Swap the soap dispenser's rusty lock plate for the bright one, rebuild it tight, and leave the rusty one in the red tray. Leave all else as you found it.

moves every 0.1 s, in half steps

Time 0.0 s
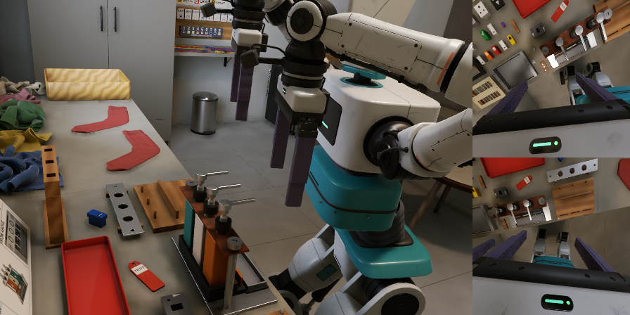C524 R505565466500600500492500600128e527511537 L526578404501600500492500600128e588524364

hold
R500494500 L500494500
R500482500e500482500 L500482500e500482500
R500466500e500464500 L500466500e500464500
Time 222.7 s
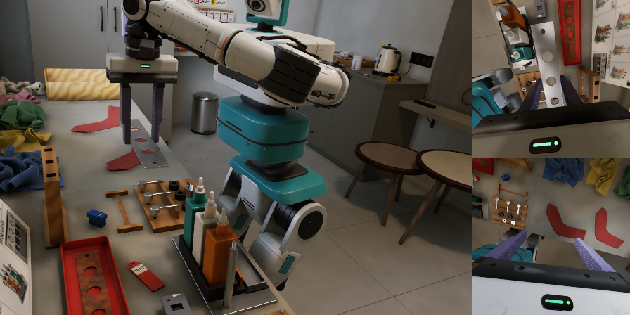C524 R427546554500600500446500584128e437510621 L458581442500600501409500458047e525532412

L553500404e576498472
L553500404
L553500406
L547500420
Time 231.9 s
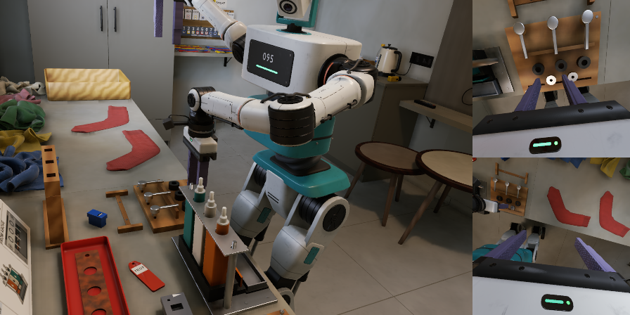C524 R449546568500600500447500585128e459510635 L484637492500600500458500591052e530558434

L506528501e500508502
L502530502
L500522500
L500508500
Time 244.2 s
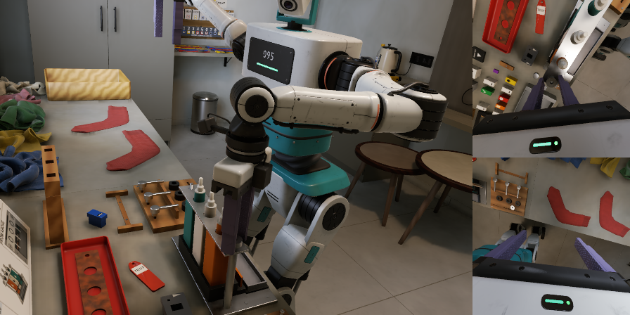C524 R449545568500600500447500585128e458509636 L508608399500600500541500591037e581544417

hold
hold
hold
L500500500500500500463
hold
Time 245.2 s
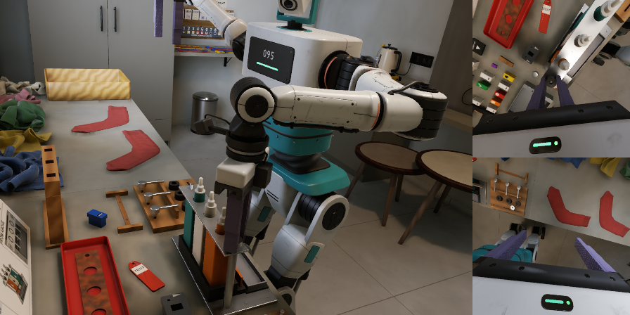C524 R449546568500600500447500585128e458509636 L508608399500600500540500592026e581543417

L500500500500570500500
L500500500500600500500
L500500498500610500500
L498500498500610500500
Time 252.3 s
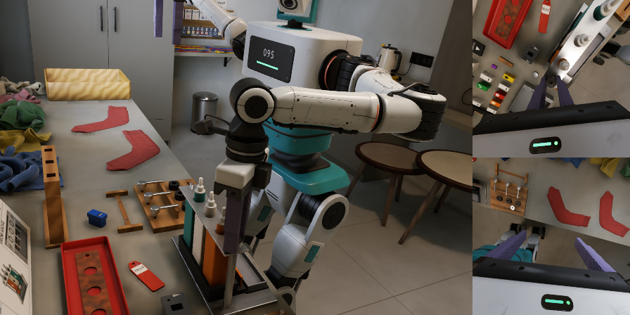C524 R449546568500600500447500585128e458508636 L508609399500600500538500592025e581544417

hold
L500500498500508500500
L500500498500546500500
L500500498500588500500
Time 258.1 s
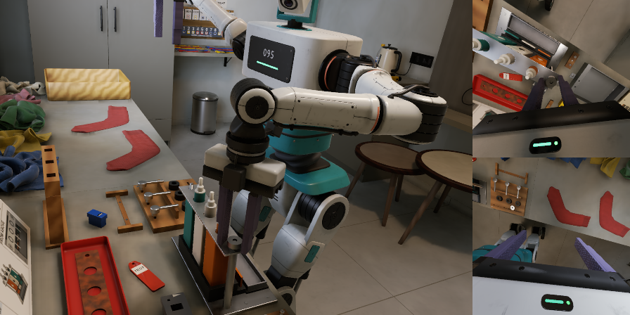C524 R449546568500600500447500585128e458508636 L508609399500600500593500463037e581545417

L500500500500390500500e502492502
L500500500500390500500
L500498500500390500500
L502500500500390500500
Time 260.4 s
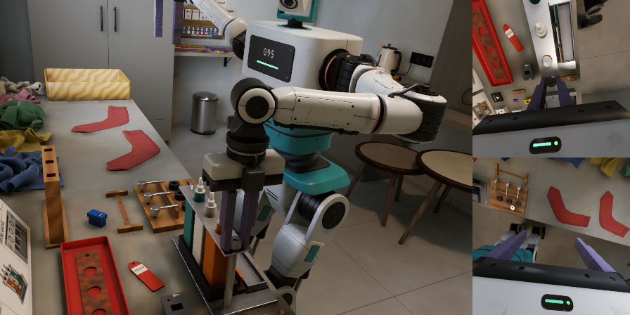C524 R449546568500600500447500585128e458508636 L508609399500600500596500529025e581545417

L500500500500610500500
L500500500500610500500
L500500500498610500500e500494502
L500500500498610500500
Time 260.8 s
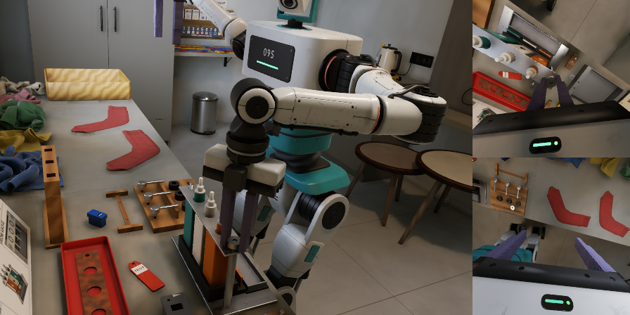C524 R449546568500600500447500585128e458508636 L508609399500600500585500448025e581545417

L500500500500610500500
L500500500500610500500
L500500500500610500500
L500500500498610500500
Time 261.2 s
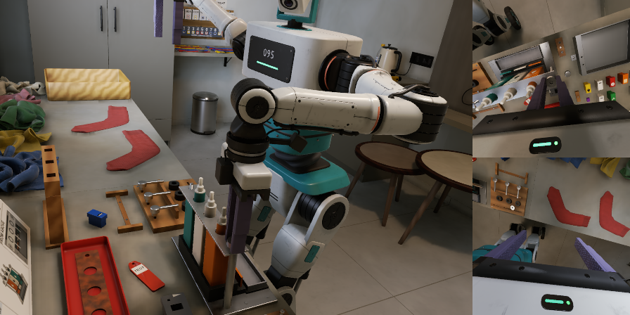C524 R449546568500600500447500585128e458508636 L508609399500600500518500402025e581545417

L500500500498610500500
L500500500498610500500e500496500
L500500500498610500500
L500500500498610500500
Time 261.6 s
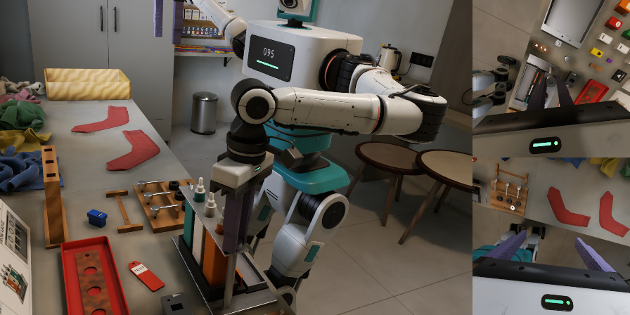C524 R449545568500600500447500585128e458508636 L508609399500600501438500421025e581545417

L500500500498610500500
L500500500498610500500
L500500500498610500500
Re502500500 L500500500498610500500e502494500
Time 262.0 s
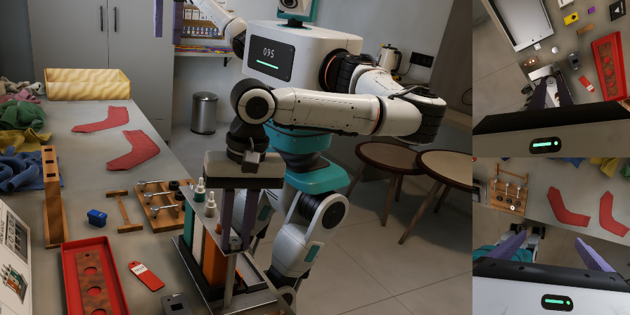C524 R449546568500600500447500585128e458508636 L508609399500600500400500494025e581545417

L500500500500612500500
L500500500500610500500
L500500500500610500500
L500500500500610500500
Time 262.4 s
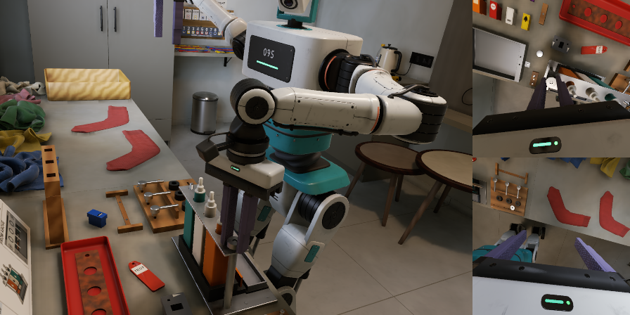C524 R449546568500600500447500585128e459508636 L508609399500600500422500563025e581545417

L500500500500584500500
L500500500500540500500
hold
hold
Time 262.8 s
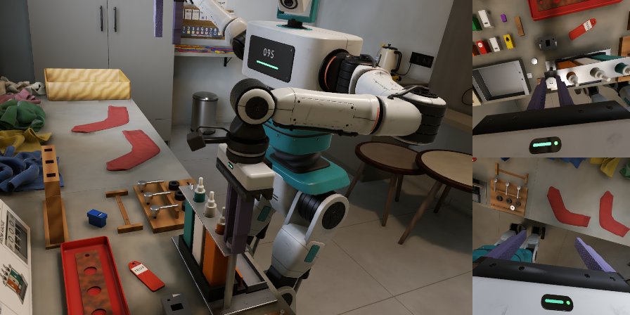C524 R449546568500600500447500585128e459508636 L508609399500600501461500592025e581545417

L500500500500500500512
hold
hold
hold
L500500500500492500500
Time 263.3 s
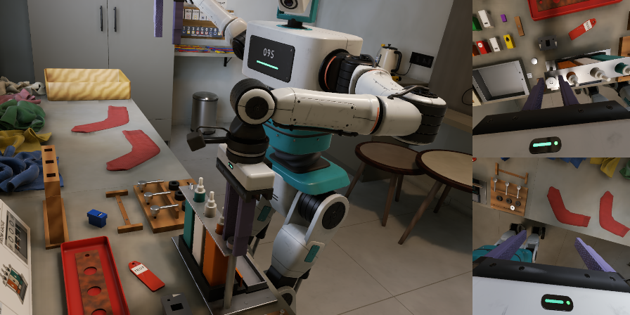C524 R449546568500600500447500585128e459508636 L508609399500600501461500592037e581545417

L500500500500454500500
Re500502500 L500500500500412500500e502494500
L500500500500392500500
L500500500500390502500
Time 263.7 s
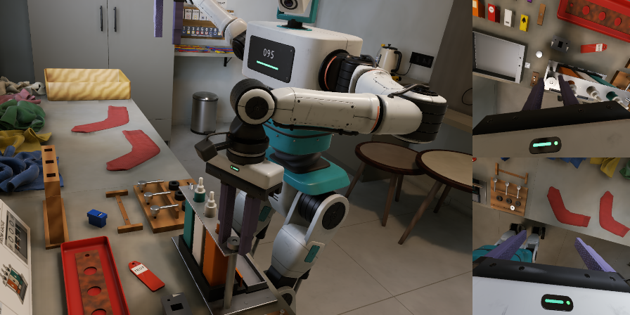C524 R449546568500600500447500585128e458508636 L508609399500600500418500557037e581545417

L500500500500390500500
L500500500500390500500
L500500500500390500500
L500500500502390502500e502492502
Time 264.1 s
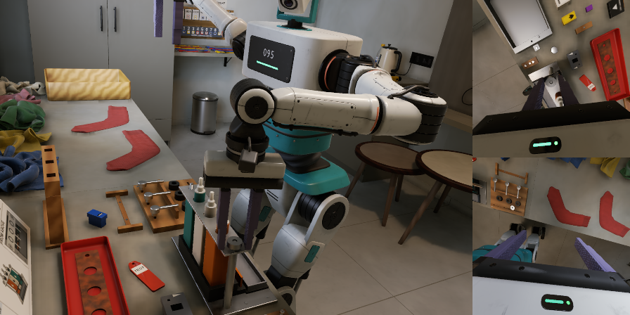C524 R449546568500600500447500585128e459508636 L508609399500600500403500477037e581545417

L500500500502390502500
L500500500500390500500
L500500500500390500500
L500500500500390500500
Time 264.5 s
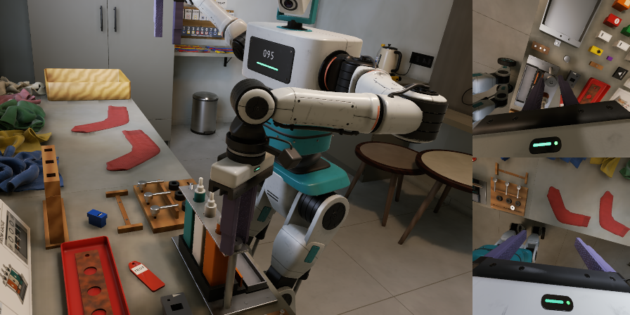C524 R449546568500600500447500585128e459509636 L508609399500600500453500412037e581545417

L500500500500390500500
L500500500500390500500
L500500500500390502500
L500500500500390502500e502496500
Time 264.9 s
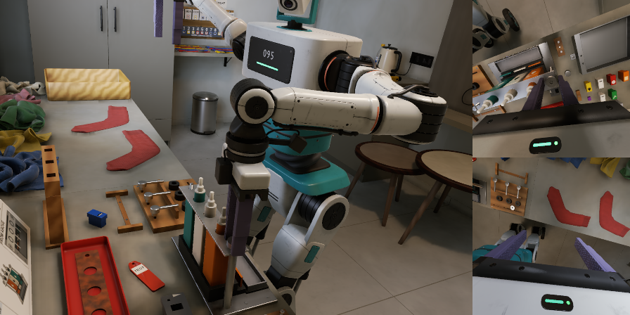C524 R449546568500600500447500585128e459509636 L508609399500600500535500406037e581545417

L500500500502390500500
L500500500502390500500
L500502500500390500500
L500500500500390500500
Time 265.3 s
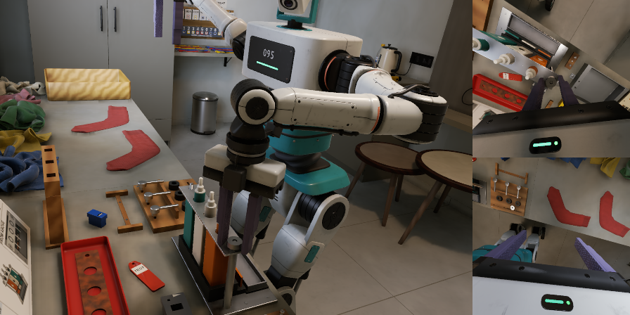C524 R449546568500600500447500585128e459508636 L508609399500600500589500454037e581545417

L500500500500390500500
L500500500500390500500e498496500
L500500500500390500500
L500500500500390500500
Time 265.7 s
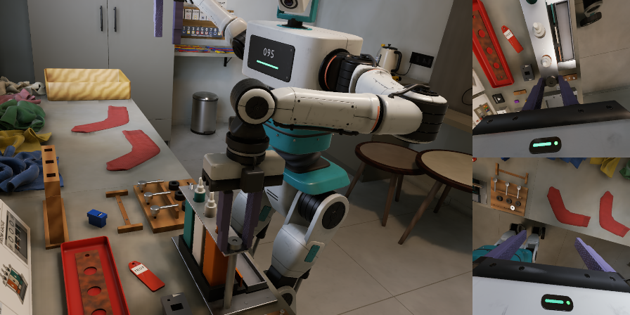C524 R449545568500600500447500585128e458508636 L508609399500600500589500546037e581545417

L500500500500390500500
L500500500500398502500e500494502
L500500500500436500500
hold
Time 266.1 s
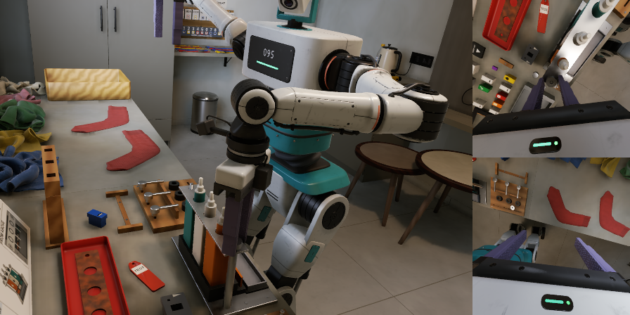C524 R449546568500600500447500585128e458508636 L508609399500600500539500592037e581544417

hold
hold
L500500500500500500463
hold
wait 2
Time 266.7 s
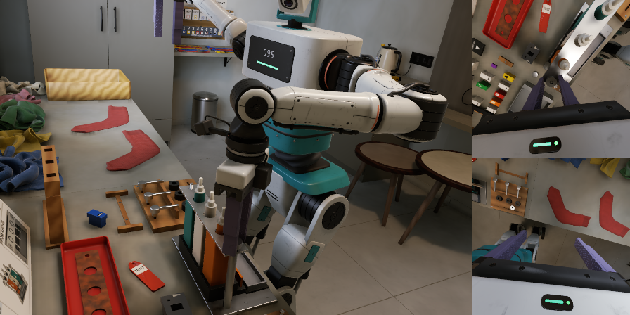C524 R449546568500600500447500585128e458508636 L508609399500600500538500593029e581544417

hold
hold
L500500500500524502500
L500500500500564500500
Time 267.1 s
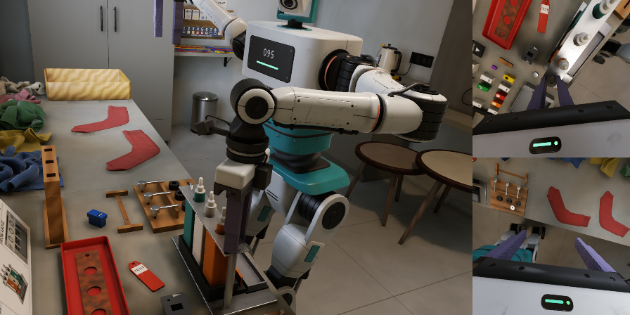C524 R449546568500600500447500585128e458508636 L508609399500600500545500590025e581544417

L500500500500590500500
L500500500500598500500
L500500500500600500500
L500500500500598500500
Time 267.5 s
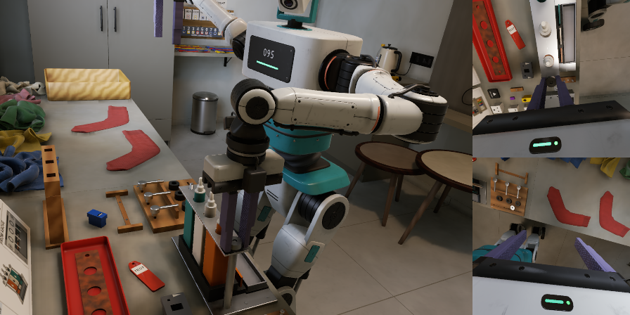C524 R449546568500600500447500585128e458508636 L508609399500600500593500537025e581545417

L500500500500598500500
L500500500498600500500e500496500
L500500500498600500500
L500500500500600500500
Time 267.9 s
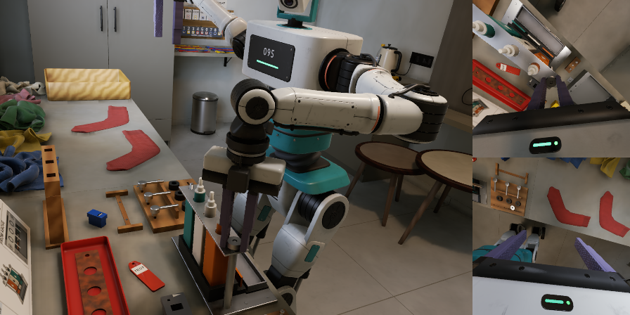C524 R449545568500600500447500585128e458508636 L508609399500600500596500472025e581545417

L500500500500600500500
L500500500498600500500
L500500500498598500500
L500500500500598500500
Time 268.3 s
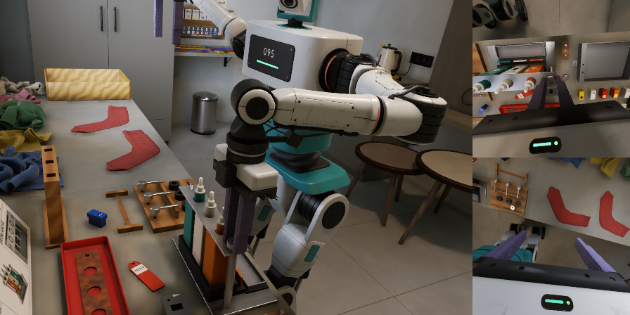C524 R449546568500600500447500585128e458508636 L508609399500600500542500409025e581545417

Re502500500 L500500500498600500500e500494500
L500500500498600500500
L500500500498600500500
L500500500498600500500
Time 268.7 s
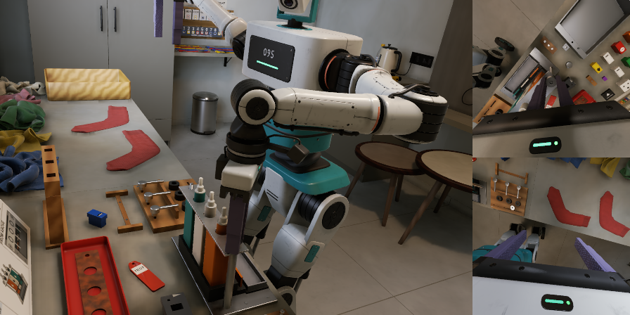C524 R449546568500600500447500585128e459508636 L508609399500600500468500405025e581545417

L500500500498600500500
L500500500500602500500
L500500500500466500500
hold
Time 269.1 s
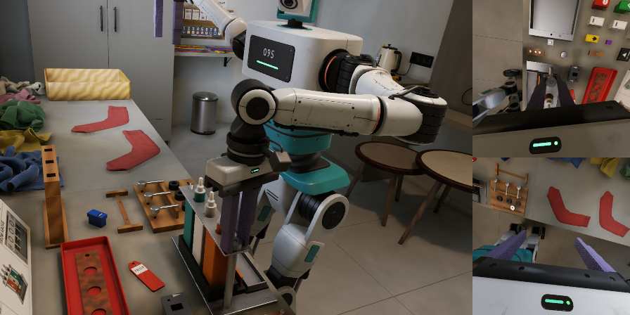C524 R449546568500600500447500585128e459508636 L508609399500600500434500425027e581545417

hold
hold
hold
L500500500500510500500
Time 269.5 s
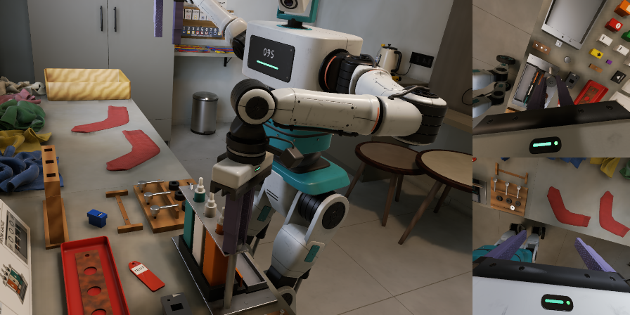C524 R449546568500600500447500585128e459508636 L508609399500600500448500414025e581545417

L500500500500518500500
L500500500500522500500
L500500500500524500500
L500500500500526500500
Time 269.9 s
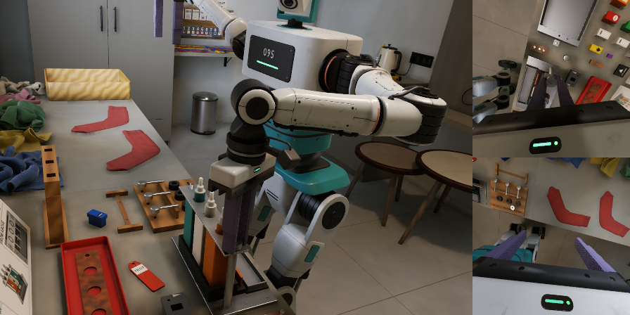C524 R449546568500600500447500585128e459508636 L508609399500600500440500420026e581546417

L500500500500524500500
hold
hold
L500500500500504500514
hold
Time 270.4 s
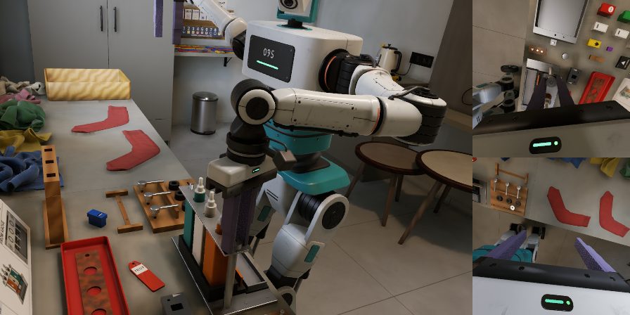C524 R449546568500600500447500585128e459508636 L508609399500600500431500427026e581546417

hold
hold
hold
hold
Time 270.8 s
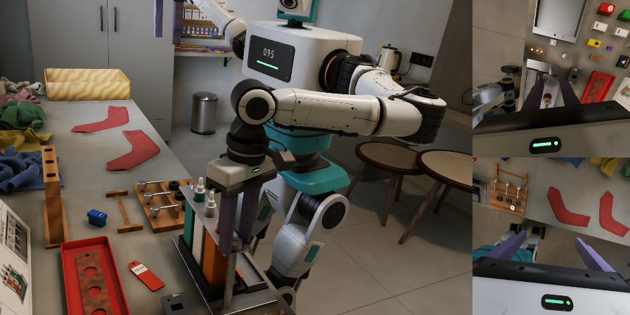C524 R449546568500600500447500585128e459508636 L508609399500600500431500428040e581546417

L500496500500502500500
L500476500500506500500
L500452500500514500500
L500430502500528500500
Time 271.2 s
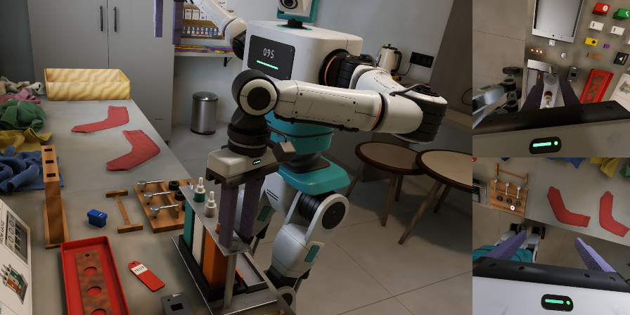C524 R449546568500600500447500585128e459508636 L508604399500600500427500432040e581544417

L497422510500542500500
L488434543500552500500e490476501
L477454580500556500500e486478502
L467478607500554500500
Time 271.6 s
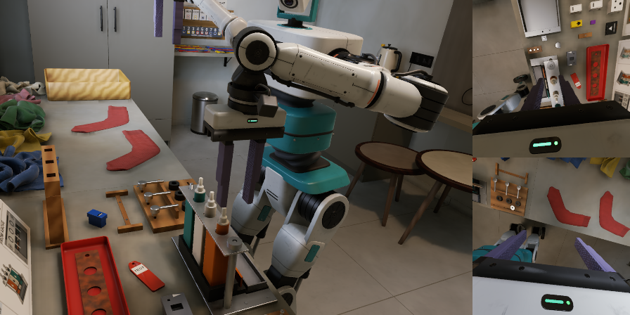C524 R449546568500600500447500585128e459508636 L505589409499600500407499464040e578539417

L466494620500550498500
L463500626500548498500
L463502626500548500500
L463500626502548500500
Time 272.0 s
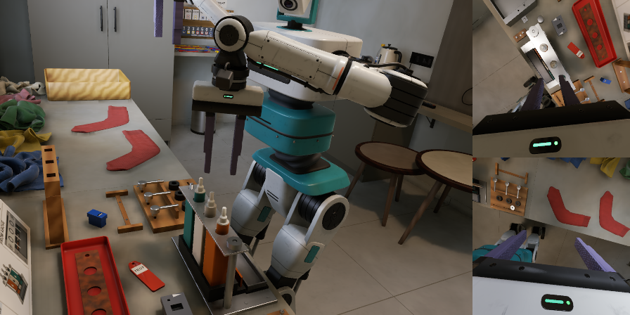C524 R449546568500600500447500585128e459508636 L498589436500600499400500502040e568538418

L463502626502546500500e425488514
L463508626502548500500e423490518
L465520622502550500500e420498524
L466542615502550500500
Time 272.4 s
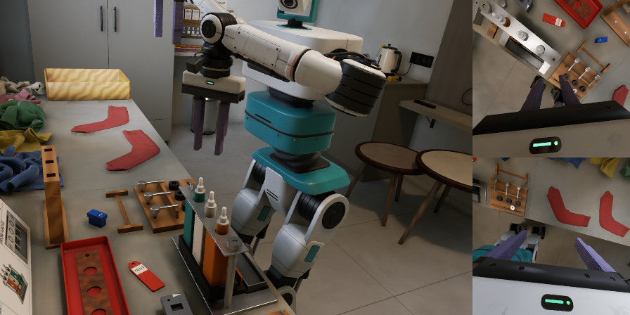C524 R449546568500600500447500585128e459508636 L490591464500600499408500539040e551536422

L468564605502548500500
L471582597502548500500
L473588593502548500500
L474590591502548500500
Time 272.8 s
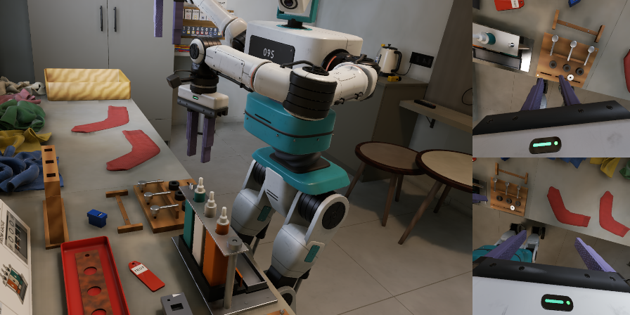C524 R449546568500600500447500585128e459508636 L484605484501600500425501567040e534544431

L472590587500546502500
L475590579500542502500
L479586566502536502500
L487572539502522502500
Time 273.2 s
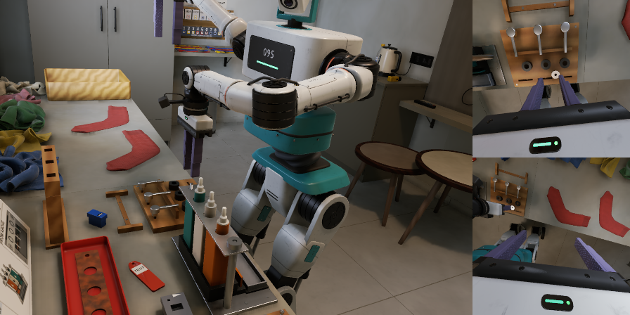C524 R449546568500600500447500585128e459508636 L479627504500600500455500589040e521555443

L494554515
L497528504
L500508498500500500500
L500500498
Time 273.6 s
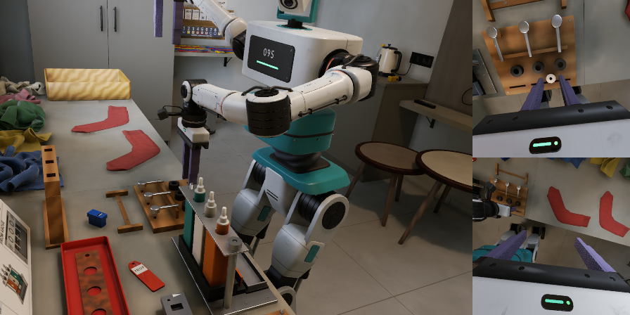C524 R449546568500600500447500585128e459508636 L478635506500600500458500591040e520559445

hold
Re503510496 L500502498
L500514498
L502524500
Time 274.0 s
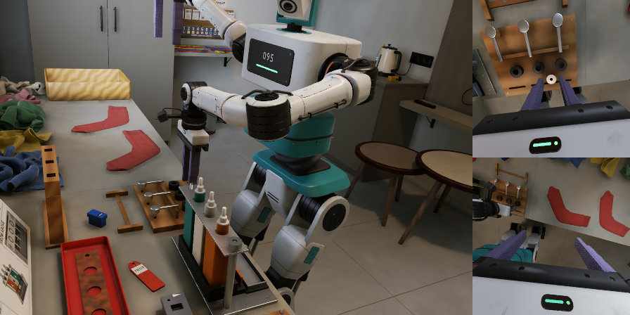C524 R449546568500600500447500585128e459509636 L478637506500600500458500591040e520561444

L500530500
L500530500
L500518500
hold
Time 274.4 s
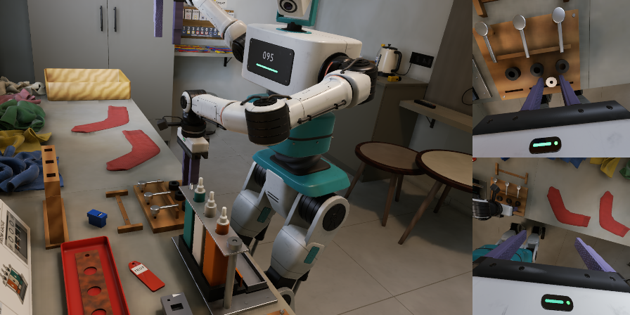C524 R449546568500600500447500585128e459509636 L478642506500600500458500591040e520563445

hold
hold
L500500500500500500460
hold
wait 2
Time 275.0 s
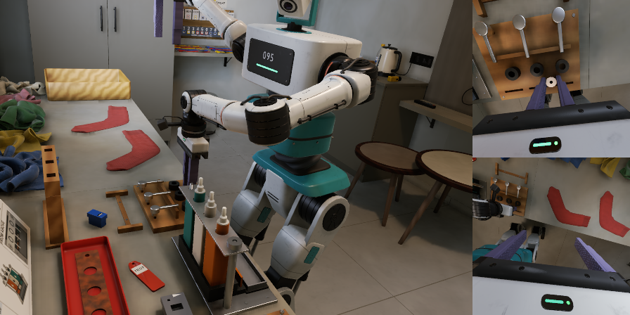C524 R449546568500600500447500585128e459509636 L478642506500600500458500591026e520563445

hold
hold
L498486500
L498464498
L501448490500476500500
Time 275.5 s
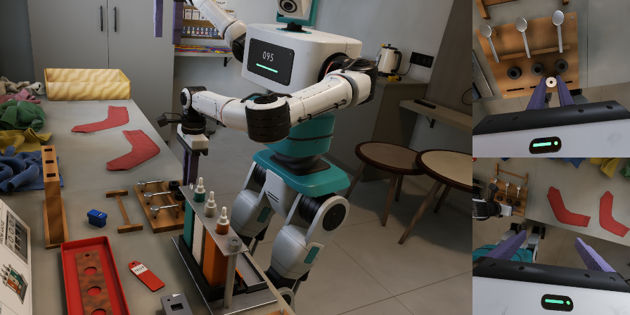C524 R449546568500600500447500585128e459509636 L478638506500600500458500591026e520561444

L503442478500436500500
L504448468502410500500
L505460462502400500500
L505470462500396498500
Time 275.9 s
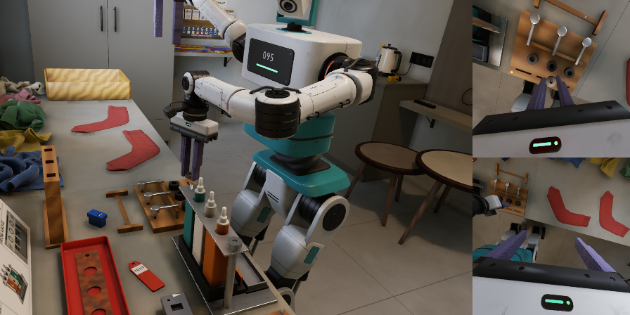C524 R449546568500600500447500585128e459509636 L479627500499600500413499550026e524557439

L503474462500394498500
L503474464500394500500
L505472462500394500500
L505472462502394500500
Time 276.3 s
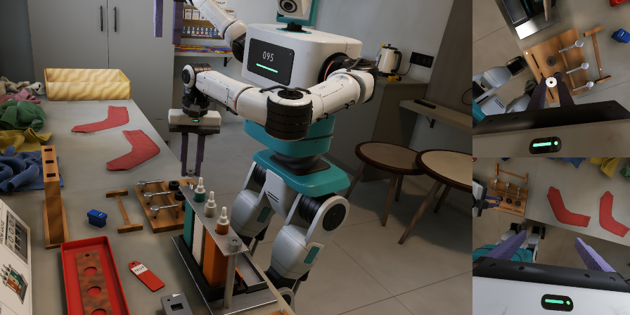C524 R449546568500600500447500585128e459509636 L480621491500600500404500471026e529556435

L503472462502394500500
L503474462500394498500
L503472462500392498500
L505472462500392500500
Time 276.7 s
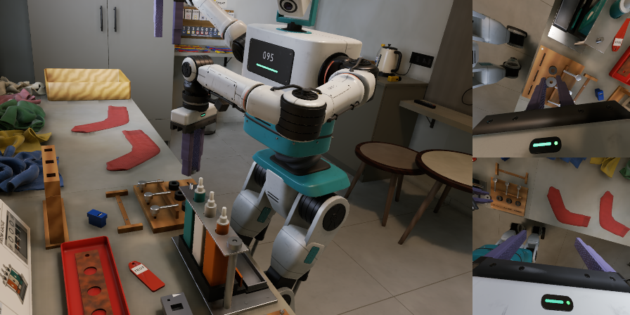C524 R449546568500600500447500585128e459509636 L480615483500600500456500410026e534554431

L505472462500394500500e520482487
L505474462500394500500e520480487
L503474464500394500500
L503474462500394500500
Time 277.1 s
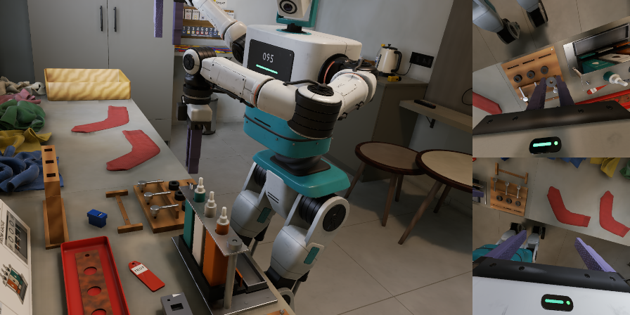C524 R449546568500600500447500585128e459510635 L481609474500600500536500407026e539550427

L503474460500394500500
L505478460502394498500
L505480460502394500500
L505482460500394500500
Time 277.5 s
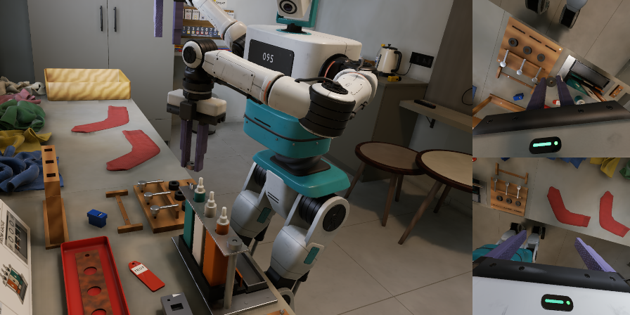C524 R449546568500600500447500585128e459509635 L482604466500600501593501462026e544548424

L506486458500396500500
L504490456500396498500
L504496456500394498500
L503506460500404500500
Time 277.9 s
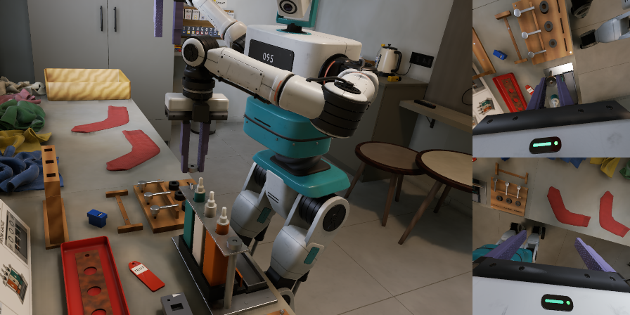C524 R449546568500600500447500585128e459509635 L483601456500600500591500541026e549547423

L505518466500422500500
L503520478500450500500
L501510490500478500500
hold
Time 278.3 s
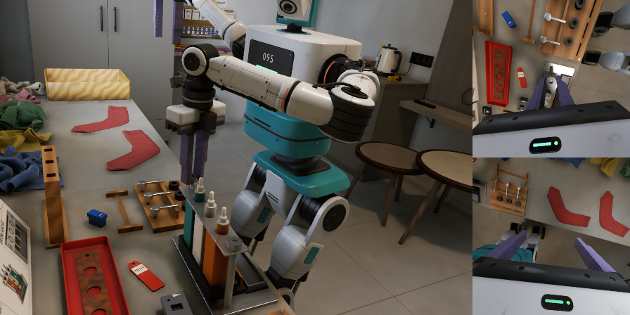C524 R449546568500600500447500585128e459510635 L484605451500600500567500574026e552549421

L500500502
hold
hold
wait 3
L500502502
